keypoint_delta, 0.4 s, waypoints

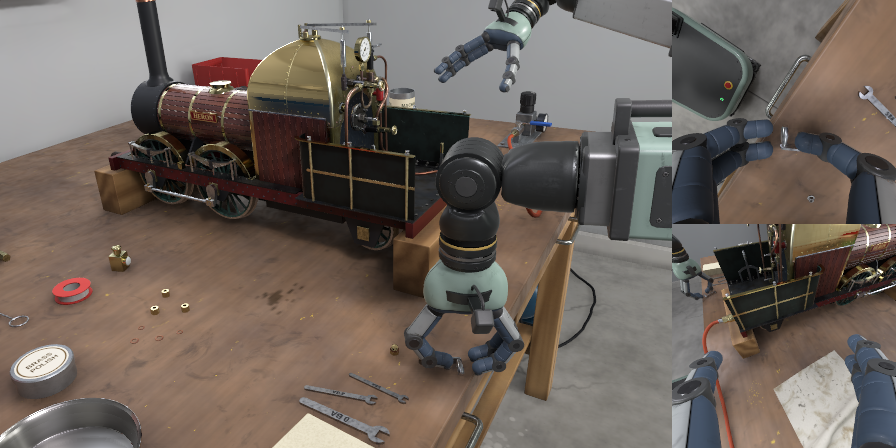R 244 231 1073, -64 59 -48, -61 -2 79, 126, tips 0 -75 146, 12 74 147, -12 74 147. L 129 455 539, 1 100 0, -100 1 2, 19, tips 0 19 129, 12 -18 131, -12 -18 130. Camera 463, -2 44 90, 100 4 0

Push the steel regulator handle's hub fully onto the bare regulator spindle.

R500500500 L500509500496499500505499500t500500500i500500500m500500500
